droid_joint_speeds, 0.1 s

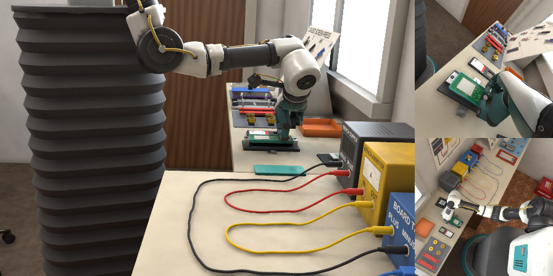R joints 12 12 83 47 -85 -76, 427 -211 801, 0 0 -100, 27 96 0, 7, tips 18 31 106, 18 62 107, 7 44 71, -9 40 63, -21 39 57. Torso joints 457. Base. Camera -32 -1178 1144, 25 92 -31, 97 -25 2

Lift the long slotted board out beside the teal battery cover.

[-0.02, 0.02, 0.16, 0.01, -0.09, 0.10, 1.00, 0.000, 0.000, 0.000, 0.000, 0.000, 0.000, 0.000, 0.000, 0.000, 0.000, 0.000, 0.000, 0.000, 0.000, 0.000, 0.000, 0.000, 0.000, 0.00]
